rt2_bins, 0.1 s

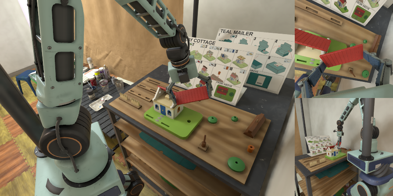R 482 69 162, 28 -5 -96, 79 -55 26, 131. Base. Camera 113 -353 598, 30 74 -61, 89 -45 -11

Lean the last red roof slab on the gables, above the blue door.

0 122 138 133 136 126 116 30 128 128 128
